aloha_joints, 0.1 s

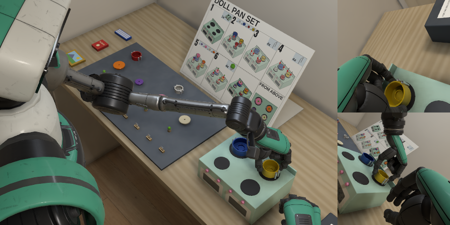R joints 23 22 -1 83 84 -74 -70, 538 -172 136, 21 46 -86, 36 79 50, 12, tips 15 33 124, 21 60 125, 4 61 125, -12 61 122, -28 63 109. L joints 46 7 -46 75 18 -67 26, 595 -15 105, 1 -1 -100, -96 29 -1, 25, tips 15 -19 124, 15 -72 126, 6 -45 62, -10 -43 56, -22 -42 51. Torso joints 291. Base. Camera 99 -584 1029, 24 66 -71, 94 -34 0
[0.809, 0.127, -0.796, 1.311, 0.309, -1.169, 0.462, 0.26, 0.015, -0.019, 0.124, 0.015, -0.072, 0.126, 0.006, -0.045, 0.062, -0.010, -0.043, 0.056, -0.022, -0.042, 0.051, 0.404, 0.384, -0.024, 1.444, 1.460, -1.293, -1.220, 0.13, 0.015, 0.033, 0.124, 0.021, 0.060, 0.125, 0.004, 0.061, 0.125, -0.012, 0.061, 0.122, -0.028, 0.063, 0.109, 0.291, 0.000, 0.000, 0.000]

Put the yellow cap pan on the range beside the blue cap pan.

[0.808, 0.122, -0.796, 1.298, 0.302, -1.161, 0.469, 0.10, 0.015, -0.026, 0.123, 0.016, -0.065, 0.124, 0.006, -0.045, 0.062, -0.010, -0.043, 0.056, -0.021, -0.041, 0.051, 0.404, 0.384, -0.024, 1.444, 1.460, -1.293, -1.220, 0.13, 0.015, 0.033, 0.124, 0.021, 0.060, 0.125, 0.004, 0.061, 0.125, -0.013, 0.061, 0.122, -0.028, 0.063, 0.109, 0.291, 0.000, 0.000, 0.000]
